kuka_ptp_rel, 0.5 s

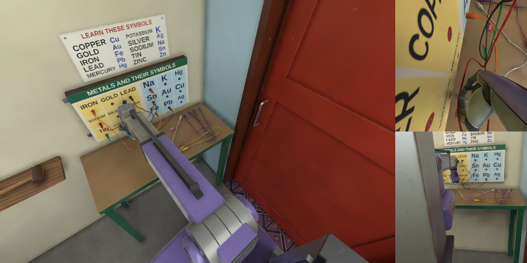R joints 7 83 172 6 -64 117, 798 -48 99, 59 53 -61, -23 -61 -75, 0, tips 14 37 105, 20 56 103, 7 33 70, -8 29 63, -18 31 56. Torso joints 656. Base. Camera 12 117 855, 48 -46 -74, -69 -72 0

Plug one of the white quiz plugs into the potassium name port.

PTP_REL {A1 -0.03, A2 0.13, A3 10.8, A4 -0.02, A5 -0.14, A6 0.05}
GRIP(0.1)
SET_index({index_x 0.4, index_y -1.0, index_z 0.2})
